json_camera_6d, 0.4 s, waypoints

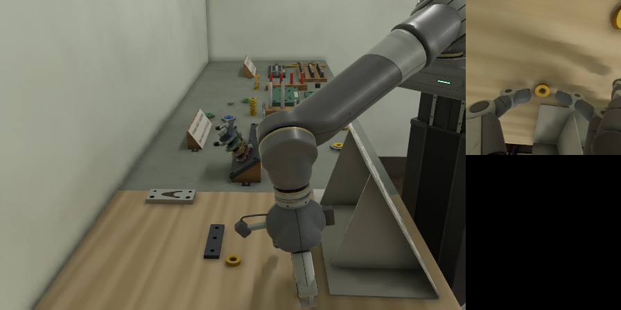R 126 234 808, 15 91 38, -2 -38 92, 41, tips 0 -34 158, 30 125 157, 0 31 160, -30 125 157. Base. Camera 552, -3 -92 -38
{"arm": {"position": [0.126, 0.234, 0.808], "rotation": [-0.988, 0.147, 0.044, -0.016, -0.383, 0.924], "gripper": 0.041, "thumb": [0.000, -0.034, 0.158], "index": [0.030, 0.125, 0.157], "middle": [0.000, 0.031, 0.160], "ring": [-0.030, 0.125, 0.157]}, "base": [0.000, 0.000, 0.000]}

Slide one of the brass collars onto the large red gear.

{"arm": {"position": [0.130, 0.247, 0.814], "rotation": [-0.988, 0.150, 0.038, -0.023, -0.383, 0.923], "gripper": 0.025, "thumb": [0.000, -0.026, 0.158], "index": [0.030, 0.125, 0.157], "middle": [0.000, 0.021, 0.160], "ring": [-0.030, 0.124, 0.158]}, "base": [0.000, 0.000, 0.000]}
